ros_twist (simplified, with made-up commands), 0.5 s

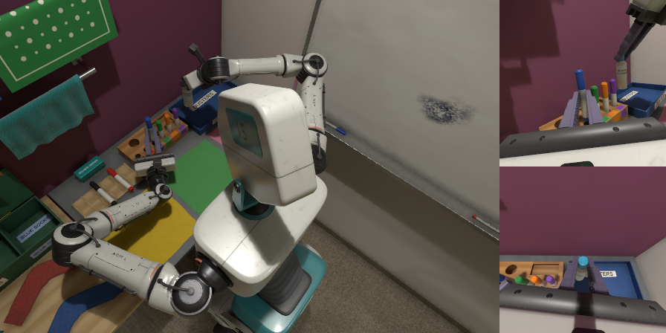R 596 -287 955, 70 -10 -71, -14 -99 0, 23. L 572 -75 877, 81 -59 0, -59 -81 0, 17. Base. Camera -83 300 1799, 27 -46 -85, -78 -62 8

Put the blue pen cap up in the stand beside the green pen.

right_twist: {linear: {x: 0.000, y: 0.000, z: 0.000}, angular: {x: 0.00, y: 0.00, z: 0.00}}
right_gripper: {position: 0.000}
left_twist: {linear: {x: -0.001, y: 0.003, z: -0.013}, angular: {x: 0.00, y: 0.00, z: 0.00}}
left_gripper: {position: 0.000}
cmd_vel: {linear: {x: 0.000, y: 0.000}, angular: {z: 0.000}}
